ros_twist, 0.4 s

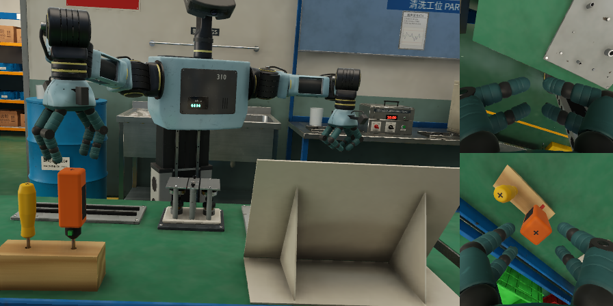R 558 -475 248, 0 0 -100, -36 93 0, 53, tips 18 -35 131, 19 35 131, -19 35 131, -19 -35 131. L 395 319 180, 0 0 -100, 0 -100 0, 13, tips 18 14 109, 19 -14 109, -19 -15 109, -19 14 109. Base. Camera 1372 -570 415, -87 45 -19, 45 89 5

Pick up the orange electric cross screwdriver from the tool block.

right_twist: {linear: {x: 0.003, y: 0.003, z: -0.061}, angular: {x: 0.00, y: 0.00, z: 0.00}}
right_gripper: {position: 0.054}
right_thumb: {thumb_x: 0.000, thumb_y: 0.000, thumb_z: 0.000}
right_index: {index_x: 0.000, index_y: 0.000, index_z: 0.000}
right_middle: {middle_x: 0.000, middle_y: 0.000, middle_z: 0.000}
right_ring: {ring_x: 0.000, ring_y: 0.000, ring_z: 0.000}
left_twist: {linear: {x: 0.000, y: 0.000, z: 0.000}, angular: {x: 0.00, y: 0.00, z: 0.00}}
left_gripper: {position: 0.012}
left_thumb: {thumb_x: 0.000, thumb_y: 0.000, thumb_z: 0.000}
left_index: {index_x: 0.000, index_y: 0.000, index_z: 0.000}
left_middle: {middle_x: 0.000, middle_y: 0.000, middle_z: 0.000}
left_ring: {ring_x: 0.000, ring_y: 0.000, ring_z: 0.000}
cmd_vel: {linear: {x: 0.000, y: 0.000}, angular: {z: 0.000}}
